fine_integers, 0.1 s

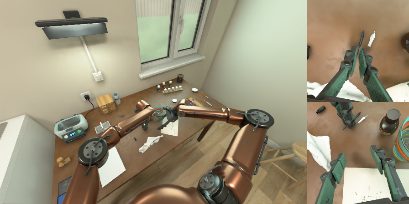R 573 -341 808, 29 49 -82, 87 -50 1, 60. L 627 -231 770, 0 0 -100, 4 -100 0, 8. Camera 198 -44 1532, 61 -38 -70, -53 -85 0
57324,-34052,80838,-23710,-13820,-7556,6001,62682,-23102,76980,-31401,-602,-58,798

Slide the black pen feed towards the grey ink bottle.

57333,-34067,80811,-23711,-13817,-7554,6002,62713,-23137,76732,-31464,-602,25,498
